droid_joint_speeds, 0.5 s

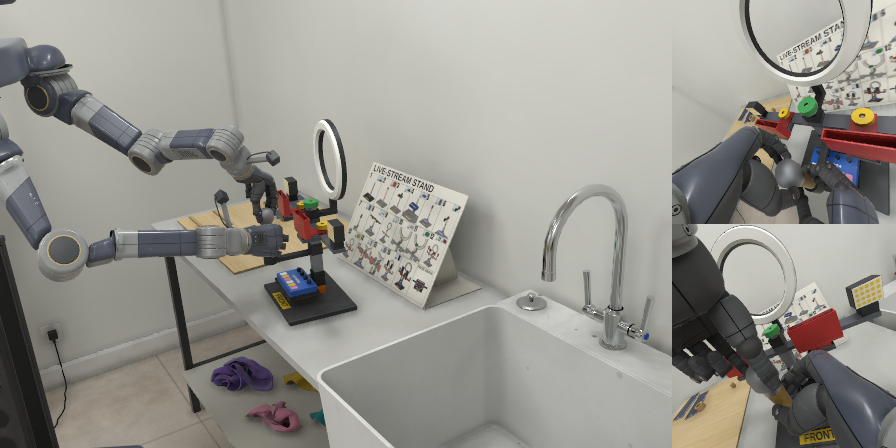R joints 23 39 -61 55 106 -30 -6, 610 32 203, -6 91 -42, 100 6 0, 17, tips 13 29 124, 19 62 126, 3 62 125, -13 57 122, -27 58 109. L joints -19 63 -33 40 -7 -107 100, 609 36 260, 0 0 -100, -38 -92 0, 37, tips 15 -20 124, 24 -71 126, 6 -72 125, -10 -40 66, -21 -39 59. Torso joints 744. Base. Camera 805 -1560 828, -1 93 -36, 100 -1 -8

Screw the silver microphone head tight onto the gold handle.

[0.00, 0.00, 0.00, 0.00, 0.00, 0.00, 0.01, 0.97, 0.000, 0.000, 0.000, 0.000, 0.000, 0.000, 0.000, 0.000, 0.000, 0.000, 0.000, 0.000, 0.000, 0.000, 0.000, 0.40, -0.33, -0.26, 0.78, 0.14, 0.34, -0.92, 0.81, 0.001, -0.018, -0.004, -0.001, 0.012, -0.003, 0.000, 0.011, -0.002, 0.000, 0.000, -0.007, 0.002, -0.002, -0.007, -0.001, 0.000, 0.000, 0.000]
